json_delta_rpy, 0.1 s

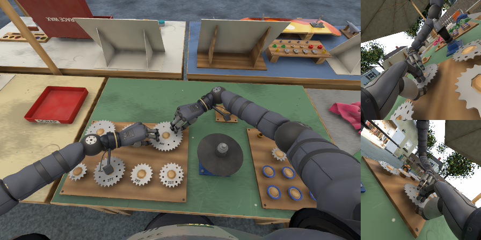R 483 -25 30, -21 53 -82, -36 74 57, 16, tips 15 32 124, 23 62 125, 6 64 125, -9 40 58, -21 40 53. L 441 78 31, 22 -53 -82, -26 78 -57, 16, tips 15 -30 124, 23 -61 125, 7 -62 124, -9 -41 58, -21 -40 53. Base. Head -5 55. Camera 122 -6 621, 57 -5 -82, -8 -100 0

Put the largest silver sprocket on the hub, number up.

{"right": {"position": {"x": -0.1, "y": -0.1, "z": 8.4}, "grip": 0.00}, "left": {"position": {"x": -0.1, "y": -0.9, "z": 8.1}, "grip": 0.00}}
